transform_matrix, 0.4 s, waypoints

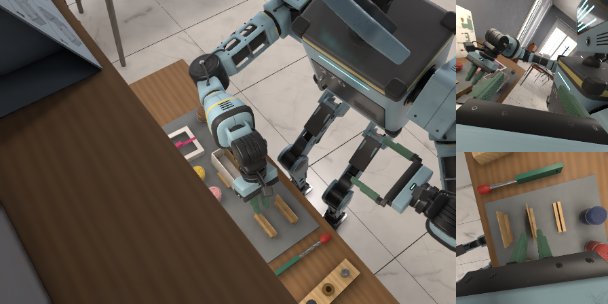R 531 56 89, 5 35 -93, 99 -17 -1, 20. L 353 220 310, -1 -100 -7, -94 -2 34, 110. Camera 1011 357 1232, -40 -36 -84, -70 71 3
right matrix: 0.160 0.986 0.054 0.531 0.920 -0.169 0.353 0.056 0.357 -0.007 -0.934 0.089; gripper: 0.020
left matrix: 0.343 -0.939 -0.009 0.353 -0.069 -0.015 -0.997 0.220 0.937 0.343 -0.070 0.310; gripper: 0.110

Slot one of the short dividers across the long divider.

right matrix: 0.158 0.986 0.059 0.531 0.922 -0.169 0.348 0.061 0.353 0.000 -0.936 0.045
left matrix: 0.343 -0.939 -0.010 0.354 -0.069 -0.015 -0.998 0.220 0.937 0.343 -0.070 0.310
